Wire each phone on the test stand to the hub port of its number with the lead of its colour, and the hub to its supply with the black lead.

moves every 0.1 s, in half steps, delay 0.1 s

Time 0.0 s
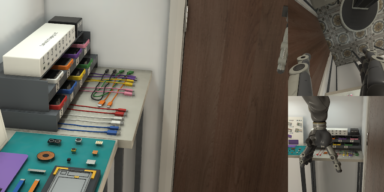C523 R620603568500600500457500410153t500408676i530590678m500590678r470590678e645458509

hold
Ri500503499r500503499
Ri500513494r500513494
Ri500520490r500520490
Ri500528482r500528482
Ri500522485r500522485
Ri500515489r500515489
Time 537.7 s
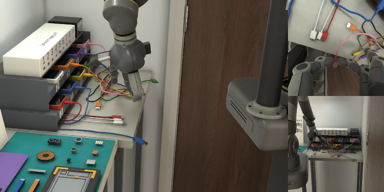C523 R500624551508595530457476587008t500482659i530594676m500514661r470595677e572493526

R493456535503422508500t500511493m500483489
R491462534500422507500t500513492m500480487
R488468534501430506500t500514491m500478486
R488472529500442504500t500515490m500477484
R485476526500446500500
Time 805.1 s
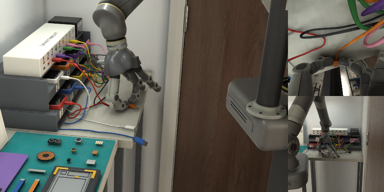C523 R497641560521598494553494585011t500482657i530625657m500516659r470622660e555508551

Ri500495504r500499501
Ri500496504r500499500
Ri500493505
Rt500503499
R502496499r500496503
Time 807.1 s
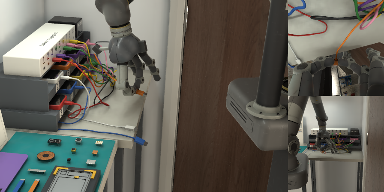C523 R502629560524597504537487592009t500483658i530598675m500515660r470597675e562501545

R506468499504476495500
R511452498507464493500
R511444498510452494500t500508496i500498500m500488494
R511440498512440497500t500509495i500499500m500485492
R509438499513428499500t500511494m500483491
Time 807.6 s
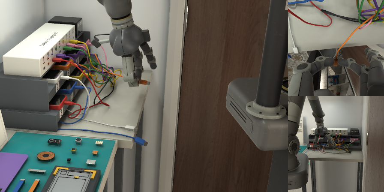C523 R504618560524595518505480598009t500483658i530595676m500515660r470595676e570495538

R506442501514420503500t500512493m500481489
R501450502509418506500t500513492m500480488
R495460503505418508500t500514492i500501500m500478487r500501500
R490468506503418508500t500515491m500478486
R485476507499424506500m500477486
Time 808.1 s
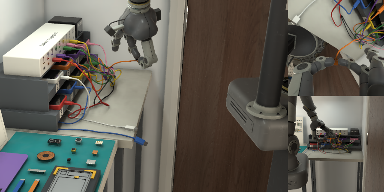C523 R503604561496593536437470572008t500484658i530596676m500515661r470596676e591487529

R483482506496430505500t500515490m500476485
R481486507496438505500
R481490507498448501500
R480492506500456500500i500499500r500498500
R480496506500458500500
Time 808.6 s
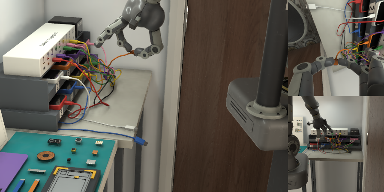C523 R498600562475594525408469523008t500484658i530596676m500515661r470596676e599486527

R477494505502454499500
R468494506502442496500
R460498508507434496500
R456498509510430496500
R455498507510428496500
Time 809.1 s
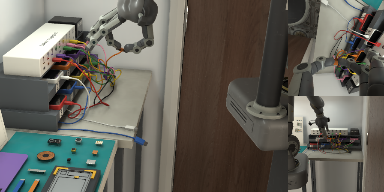C523 R489599563468594513408473472008t500484658i530595676m500515661r470594676e594487532

R450502510512424497500
R441506511514420496500
R435508510514420496500
R436510512517424497500
R445510511517434497500
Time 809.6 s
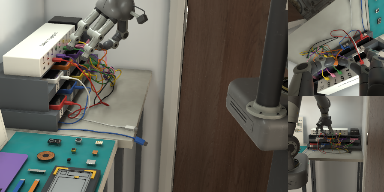C523 R473600566467595500451483414008t500484658i530595676m500515661r470594676e581493546

R452510506514444496500
R460508504511456495500
R469506503510466494500
R481504500507480496500
R493500500
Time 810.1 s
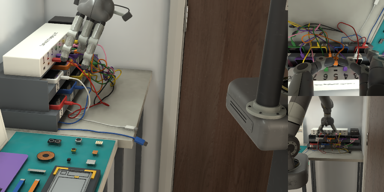C523 R462602567473596498494496400008t500484658i530595676m500515661r470594676e571499554

Rt500513492i500499501m500479487r500499501
R501498502500500500500t500510494i500497501m500484491r500497502
Rt500508495m500488493
Ri500504498r500503499
Ri500514493r500514493
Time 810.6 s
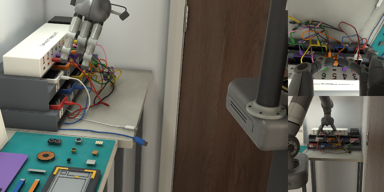C523 R461602567474596498495496400008t500484658i530592677m500515661r470592678e571500554

Ri500514493
Ri500514492r500514492
Ri500513491r500513491
Ri500513491r500513491
Ri500512491r500513491
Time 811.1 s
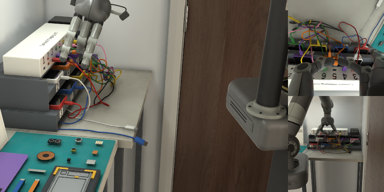C523 R461602567474596498495496400008t500484658i530612666m500515661r470611667e571499554

Rr500510493
Ri500507495r500508493
hold
hold
R487500501501500506500
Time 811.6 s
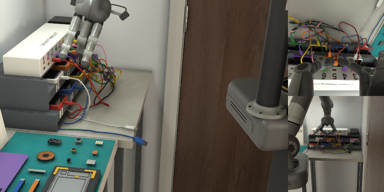C523 R461602567474596498495496400008t500484658i530625657m500515661r470623659e571499554

R474502504503500512500
R474502504501498509500
R481500503
R487502501
R491504501
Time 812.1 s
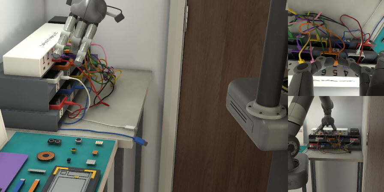C523 R456603568469595498496497400008t500484658i530625657m500515661r470622659e568501556

R493502500
R496502500
hold
hold
hold
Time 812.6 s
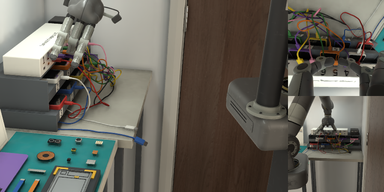C523 R454603568468595498496497400008t500484658i530625657m500515661r470622659e568502556

R498500501
R497500499499502503500
R499502498502502511500
R500502500504502521500
R502500499505502530500
R502500499505502535500
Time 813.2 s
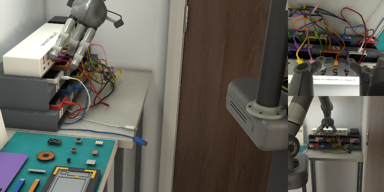C523 R454604568455589501494498400008t500484658i530625657m500515661r470622659e573498555

R502502499505504537500
R500504500506504536500
R500502500506502532500
R499500498504502526500
R500500500502502515500
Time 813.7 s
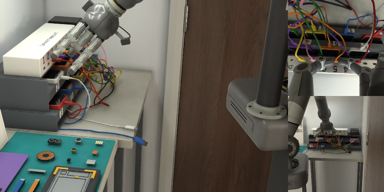C523 R454604567430571506491500400008t500484658i530625657m500515661r470622659e580495553

hold
hold
R496502500500498500500t500502499m500497499r500503498
R490502499t500505497i500497502m500492496r500500499
R484502501498494501500t500509495i500494505m500486492r500496503
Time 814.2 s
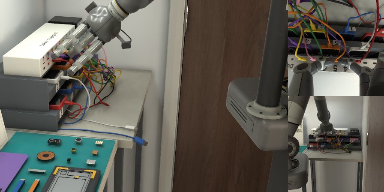C523 R454604567428569506492500400009t500484658i530624657m500515661r470623659e580495553

R481502503496492500500t500512493i500493506m500480488r500492506
R477502505494490499500t500514492i500492506m500478486r500492506
R476500503496488500500t500515491i500492506m500476485r500492506
R481502503i500492506r500492505
R484500501498496501500i500492505r500492505
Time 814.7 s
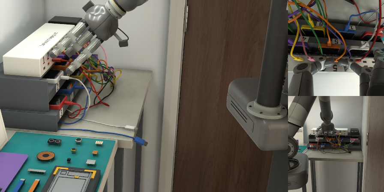C523 R452604568428570499499497400009t500484658i530613666m500516660r470612667e582499564

R484502501498498501500i500492505r500492505
R484502501i500492505r500492505
Ri500492505r500492505
Ri500492505r500491504
Rt500512494i500496502m500481490r500495503
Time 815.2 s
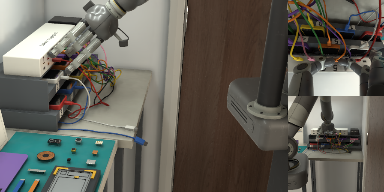C523 R452604568428569498499496400009t500484658i530601674m500516660r470600674e582499565

R491500501t500504498i500502499m500493497r500501499
R498500501t500499500i500505497m500501500r500504498
R500500500t500498500m500502500r500504498
R500498500t500496500m500504500
R504494500t500495500
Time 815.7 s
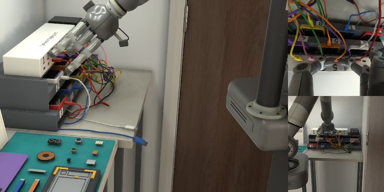C523 R452603568428569498500496400012t500482658i530604672m500517660r470603672e583499566

R507486500501500497500
R511478498501502487500i500507496r500507496
R512470497501504476500i500513491r500514491
R521464492501510464500i500515490r500516489
R530460488500518458500i500512490r500514490
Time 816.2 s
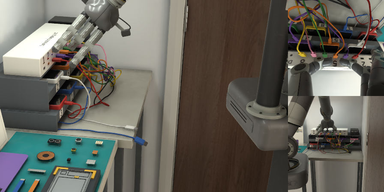C523 R456597567440580501496498400018t500479657i530615665m500519660r470615665e584495557

R555466475489540460500i500509493r500509493
R579478464477562467500r500505496
R593488453470578474500i500503497r500502498
R596496449466588479500i500501499
R586504446466592484500i500501499
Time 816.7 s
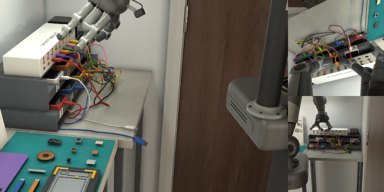C523 R477592557467594507439484422018t500478657i530622660m500520660r470623659e589488538

R575510443470590486500i500504496r500503497
R566516444475586487500
R556520446479584489500i500503497
R546520450483578492500i500504496
R535520462487564494500r500504496
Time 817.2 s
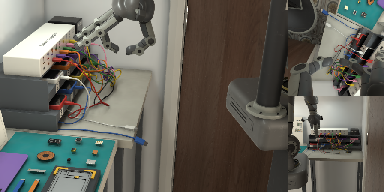C523 R494596543481598506402481495018t500478657i530622659m500520660r470622660e596486529

R527520471492554495500i500504496
R522520475495550496500
R521520473496550498500
R517520475499550498500
R514522477501550497500
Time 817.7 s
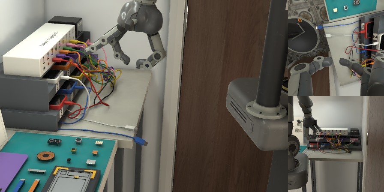C523 R501602536487599510412484544018t500478657i530622659m500520660r470622660e596486527

R512526478501550494500
R511528476500554493500
R512532474500564493500
R514540473501572490500
R511552472500576488500
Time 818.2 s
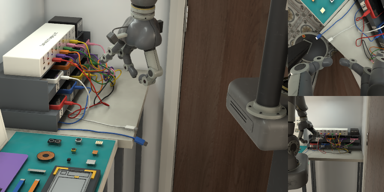C523 R505611529501599514450488586018t500478657i530622659m500520660r470622660e586488530

R502566473499578487500
R496570479496568486500
R491566486495554489500
R495554492495542492500
R496542493496532493500
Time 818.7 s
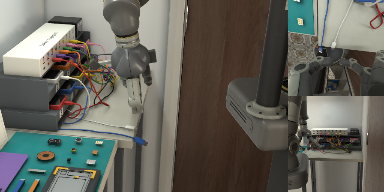C523 R504628524520598505506494600018t500478657i530622659m500520660r470622660e565497536

R495524496498518497500
hold
R502500499
hold
hold
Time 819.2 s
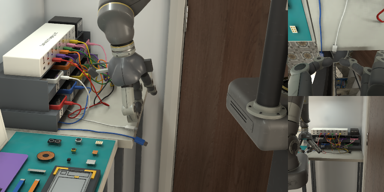C523 R504632523522598503514494599018t500478657i530622659m500520660r470622660e562499537

hold
R491506501500504500500
R481514503500508500500
R474522504498510501500
R474524504498510501500
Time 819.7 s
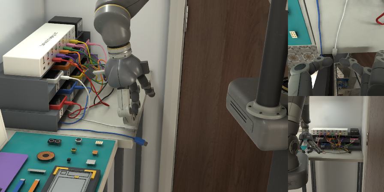C523 R500635523522598501519495598018t500478657i530622659m500520660r470622660e558502538

R477524505500508500500
R483524503
R488520503
R494516501
R498510501
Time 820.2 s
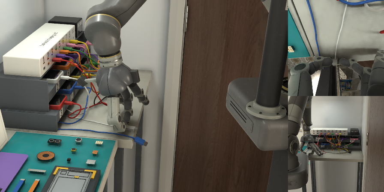C523 R496640524522598500522495597018t500478657i530622659m500520660r470622660e552507539

R498504501
hold
R500500500
hold
hold
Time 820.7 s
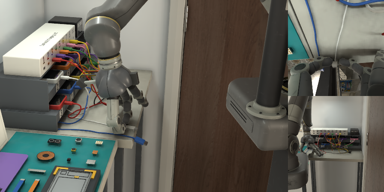C523 R496641524522598500522495597018t500478657i530622659m500520660r470622660e552507539

hold
R503500498
R505500497
hold
hold
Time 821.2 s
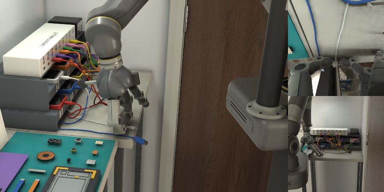C523 R496641524522598500522495597018t500478657i530622659m500520660r470622660e552507539

hold
hold
Rt500505501i500503497m500495500r500503497
hold
Rt500505500m500495499
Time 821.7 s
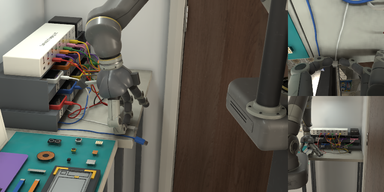C523 R496641524522598500522495597012t500481658i530622660m500516660r470621660e552507539

Rt500504500i500503497m500494500
R500502500t500502498m500495497r500503497
Rt500502498i500501499m500494497r500502498
Rt500503498i500501499m500494497r500501499
Ri500500499r500501499
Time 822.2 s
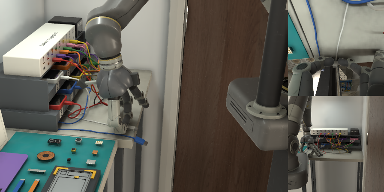C523 R496641524522598500522495597009t500482658i530620661m500515660r470619662e552507539

R502502499i500501499r500501499
hold
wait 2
R502500499
R502494499
R502488499500500500500
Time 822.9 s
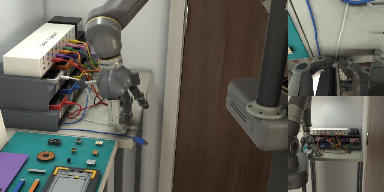C523 R496641524522598500522495597009t500482658i530618663m500514660r470617664e553506539

R500486500503500501500t500504498i500502498m500494497r500502498
R502482499504498500500i500501499m500493497
R504474500504494500500t500505497m500492496r500502498
R511464503506486499500
R517454504508476497500t500506497i500502498m500490495r500503498
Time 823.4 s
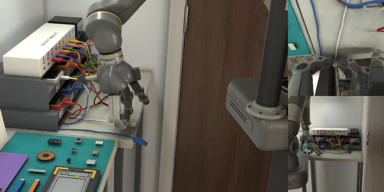C523 R497635524521598504519492598009t500482658i530615665m500514660r470614666e556503536

R514460500506478499500
R507480500t500507496i500502499m500489494r500503498
Rm500488494r500501499
Rt500508495i500501499m500487493r500498501
Rt500508496i500497502m500488494r500495503
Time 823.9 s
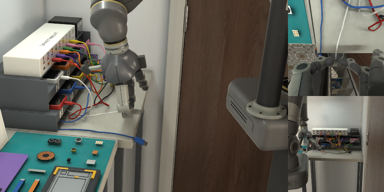C523 R499629525521597510507488599008t500482658i530615665m500514660r470616665e560500535

Ri500493505r500492505
Ri500492505r500492505
Ri500493505r500492505
Ri500494503r500492505
R500498500i500495503r500492505
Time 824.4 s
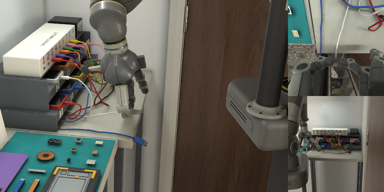C523 R499629524522597510507488599008t500483659i530607671m500514661r470605671e560500535

R504486502503488498500i500498501
R509468504510472496500i500496502
R514452503512458497500
R516442507514448496500t500509495i500497501m500486492r500500499
R511440510516434499500t500508495i500497501m500487493
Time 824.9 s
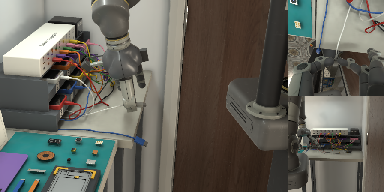C523 R501621526519596522483482597008t500483659i530601674m500514661r470599675e567496531

R501440513515422505500t500509494i500497501m500485491r500499500
R493444516508414509500t500511493i500496502m500482489r500496501
R484452520500410512500t500512493i500496502m500480488
R478462518496416509500t500514491i500497501m500478486r500497501
R476470515497424507500t500515490m500476484
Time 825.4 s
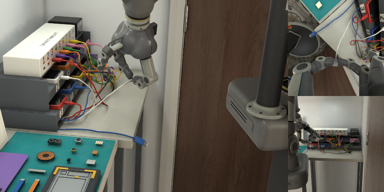C523 R499606530489594532422471555008t500483659i530596676m500514661r470594676e589487526

R474476514498432504500
R476482515499442503500
R475488513500450500500
R476492510502452499500
R473492510502454499500
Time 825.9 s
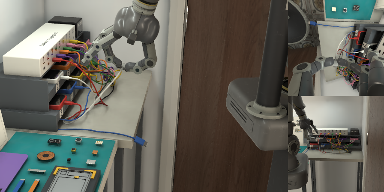C523 R491601533471594520405470503008t500483659i530594676m500514661r470594676e596486525

R473494510502454499500
R471496511503452498500
R469498510505452497500
R466500510506450499500
R457502510508440497500
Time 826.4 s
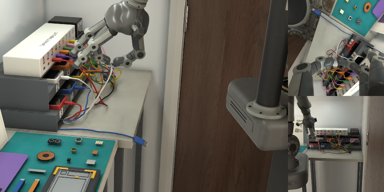C523 R483600535467594509413473459008t500483659i530594676m500514661r470594676e591487530

R447502514511430495500
R437504513513424494500
R432508512515422493500
R435510510515428493500
R442510508515436493500
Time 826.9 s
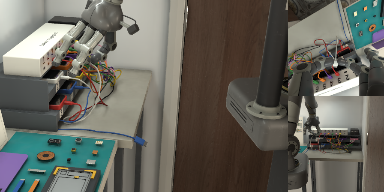C523 R467602538471596498459485410008t500483659i530594676m500514660r470594676e575494545

R454508505512448493500
R466506502511462491500
R478504502508476495500
hold
hold
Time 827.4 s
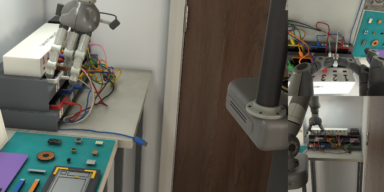C523 R457604539479598497495496400008t500483659i530594676m500514660r470594676e564501550

Rt500512492i500499501m500482489r500499501
Rt500509495i500497502m500487493r500497502
R501500502502500499500t500508495i500505498m500488494r500505498
Ri500514493r500514493
hold
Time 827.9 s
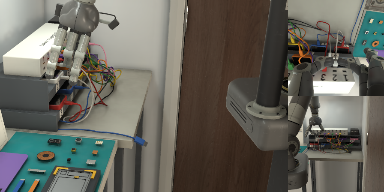C523 R457603540479598498495497400008t500483659i530596676m500514661r470595676e564501550

Ri500514492r500514492
Ri500513491r500513491
Ri500513491r500513491
Ri500512491r500513490
Ri500510491m500488493r500510491
